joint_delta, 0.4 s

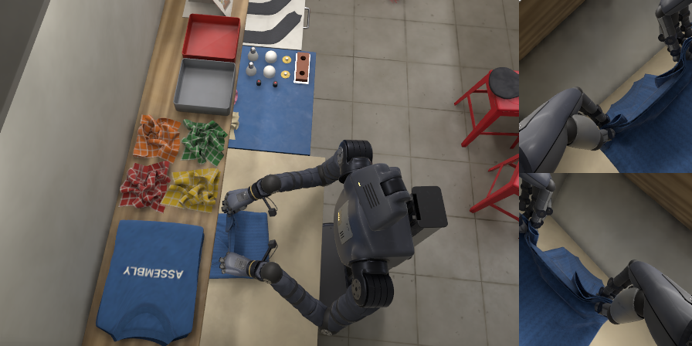R joints 6 12 -16 127 8 -70 8, 516 -122 147, 36 11 -93, 89 25 38, 0, tips 15 36 125, 23 50 126, 5 51 126, -13 47 122, -27 49 110. L joints 12 13 -26 123 6 -69 14, 523 67 147, 35 -13 -93, -87 32 -37, 0, tips 14 -38 125, 18 -52 126, 5 -51 125, -13 -48 122, -28 -49 110. Torso joints 691. Base. Camera 440 411 1784, -3 -39 -92, -100 3 1

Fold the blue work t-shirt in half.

R498500500505499499500500t503527489i497486494m500493496r500499500l500500500 L498500500505498499501500t504476490i501515494m500507496r500500500l500499500 B555500500
